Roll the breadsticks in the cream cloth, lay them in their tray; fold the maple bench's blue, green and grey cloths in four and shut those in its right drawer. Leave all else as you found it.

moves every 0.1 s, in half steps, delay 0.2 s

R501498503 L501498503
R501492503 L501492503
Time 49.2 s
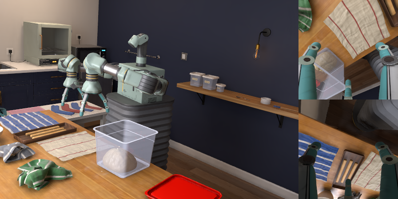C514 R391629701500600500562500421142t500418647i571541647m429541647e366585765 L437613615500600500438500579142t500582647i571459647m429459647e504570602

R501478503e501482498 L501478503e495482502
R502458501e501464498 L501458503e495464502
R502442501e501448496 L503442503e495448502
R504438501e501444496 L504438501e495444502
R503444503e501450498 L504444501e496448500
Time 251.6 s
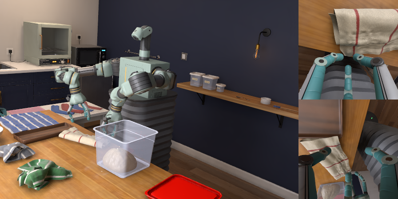C514 R414644672526597497588478542098t500443647i549529647m451529647e368595736 L459657649486599503401487494030t500523647i520489647m480488647e497565593

R494494483490460515500t500497500i503501500 L496390488501500486500
R499496480493462517500t500495500i504502500m495502500 L496394483500502489500
R504498478493464517500t500498500m497502500 L493398476497502492500
R511500472495468517500t500496500i504503500m496503500 L492400465496504494500
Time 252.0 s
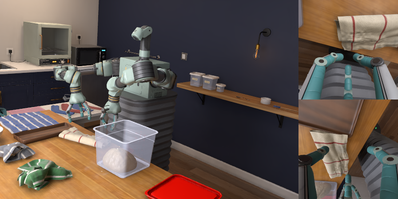C514 R412644669519598495578488562108t500438647i554531647m446531647e368591733 L459641647494600505400495494030t500523647i520489647m480488647e501550595

R515502467498470516500i503502500m498502500 L489400457496506494500
R521504463500472517500t500495500i504502500m496502500 L488404448496506494500
R524506460500472515500t500497500 L487408445496506494500
R529508460501474513500t500495500i504502500m496502500 L492418445495506496500
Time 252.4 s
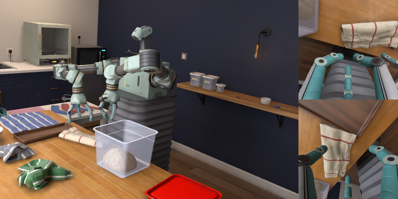C514 R413644664510599496566496575117t500433647i558533647m443533647e370587725 L457625641498600503400498496030t500523647i520489647m480488647e508540597

R529508460502476512500t500497500 L498428445e539460511
R531512459503478510500t500496500i504502500m496502500 L505438444
R532516457502478505500 L514446443
R535522456502478505500t500496500i504502500m496502500 L521454442
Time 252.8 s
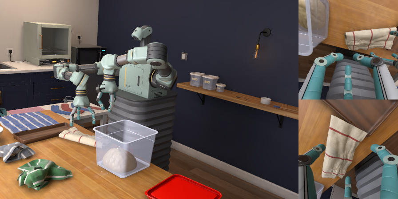C514 R417646658503600498555500584127t500428647i562536647m438535647e374585714 L456612632500600501400500499030t500523647i520489647m480488647e515533599

R535526456503480503500 L525460441
R530530462503484503500t500497500i503502500m497502500 L524468449
R524532471501488503500t500498500 L522476461
R515534484 L513486477
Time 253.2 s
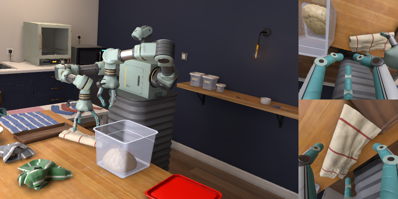C514 R423650651501600500544500590136t500424647i566538647m434538647e379586705 L459605622500600501400500499030t500523647i520489647m480488647e524531598

R507536494
R502538501
R499538504e506538500
R501538503e506536500
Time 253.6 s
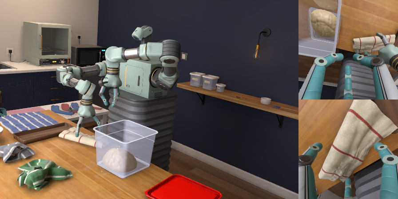C514 R425656647500600500541500591140t500422647i568539647m432539647e382590702 L461603618500600501400500499030t500523647i520489647m480488647e527531598

R501536503
R501530503
R501524503
hold
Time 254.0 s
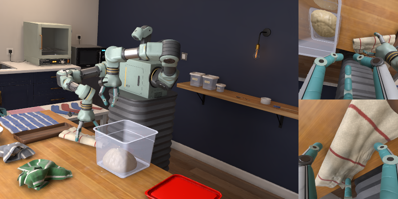C514 R425662647500600500541500591140t500422647i568539647m432539647e382595702 L461603618500600501400500499030t500523647i520489647m480488647e527531598

hold
hold
hold
hold
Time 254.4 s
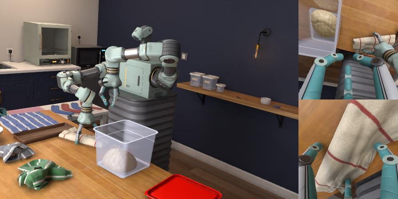C514 R425665647500600500541500591140t500422647i568539647m432539647e383596702 L461603618500600501400500499030t500523647i520489647m480488647e527531598

hold
hold
R499498504 L500496504
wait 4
Rt500510500i493496500m507496500
Rt500513500i490495500m510494500
Rt500511500i491495500m509495500
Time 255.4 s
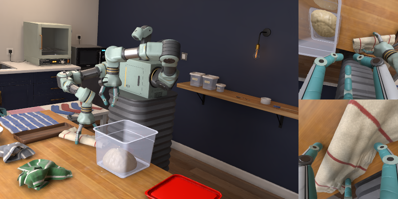C514 R425665647500600500541500591139t500422647i567539647m432539647e382596703 L461603618500600501400500499030t500523647i520489647m480488647e527531598

Rt500506499i491495499m509495499
Rt500504500i491495500m509495500
Rt500504500i491494500m510495500
Rt500506500i490494500m510494500
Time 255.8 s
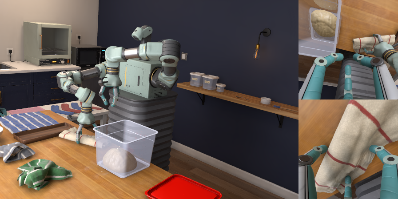C514 R425665647500600500541500591111t500436647i555532647m445532647e382596703 L461603618500600501400500499030t500523647i520489647m480488647e527531598

Rt500508500i490494500m510494500
Rt500509500i490494500m510494500
Rt500508500i490494500m510494500
Rt500508500i490494500m510494500
